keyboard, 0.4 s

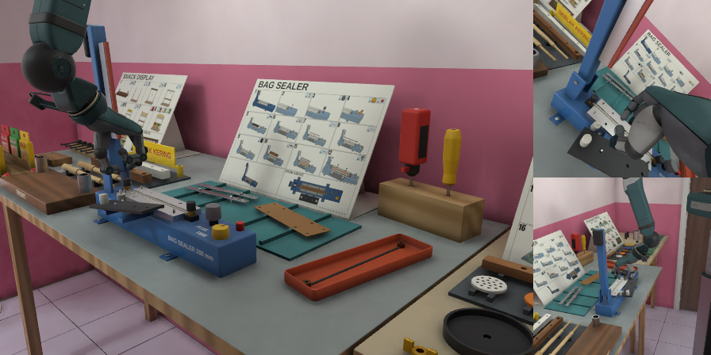R -268 219 840, 1 100 7, 65 -6 75, 5, tips 17 33 107, 18 61 108, 6 43 74. Base. Camera 1138, 0 26 96, 100 1 0

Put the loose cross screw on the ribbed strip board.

> a2 f7 x2 thumb 0 -1 1 index 0 2 1
